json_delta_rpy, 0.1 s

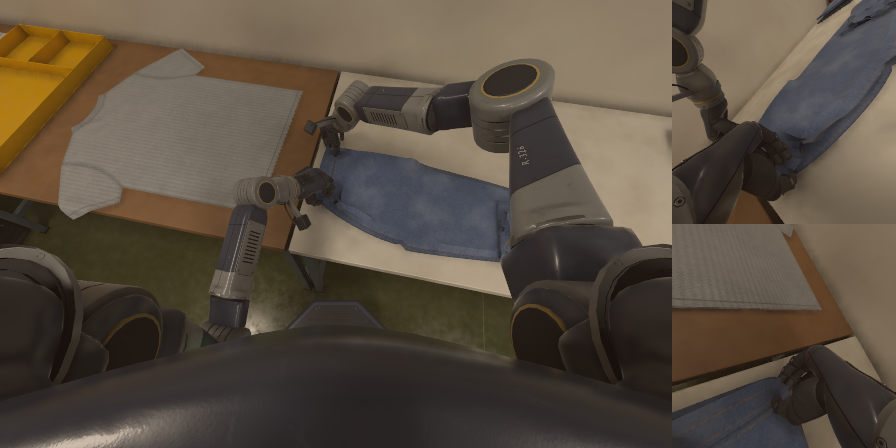R 619 11 838, -14 -8 -99, 87 47 -16, 18, tips 15 29 124, 21 64 125, 4 61 125, -12 61 122, -28 62 109. L 447 37 839, 14 -16 -98, -66 72 -21, 19, tips 15 -29 125, 21 -64 125, 4 -63 125, -12 -64 121, -28 -65 110. Base. Head 0 66. Camera 93 0 1458, 40 0 -91, 0 -100 0

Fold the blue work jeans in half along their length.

{"right": {"position": {"x": -1.2, "y": -1.0, "z": -0.3}, "grip": 0.11, "thumb": {"thumb_x": 0.0, "thumb_y": 1.1, "thumb_z": 0.0}, "index": {"index_x": 0.0, "index_y": -1.4, "index_z": 0.1}, "middle": {"middle_x": 0.0, "middle_y": -1.5, "middle_z": 0.0}, "ring": {"ring_x": 0.0, "ring_y": -1.6, "ring_z": 0.0}, "little": {"little_x": -0.1, "little_y": -1.2, "little_z": 0.0}}, "left": {"position": {"x": 0.7, "y": -0.8, "z": -0.1}, "grip": 0.12, "thumb": {"thumb_x": 0.0, "thumb_y": -1.3, "thumb_z": -0.4}, "index": {"index_x": 0.0, "index_y": 1.2, "index_z": 0.0}, "middle": {"middle_x": 0.0, "middle_y": 1.2, "middle_z": 0.0}, "ring": {"ring_x": 0.0, "ring_y": 1.1, "ring_z": 0.0}, "little": {"little_x": 0.0, "little_y": 1.5, "little_z": 0.0}}}
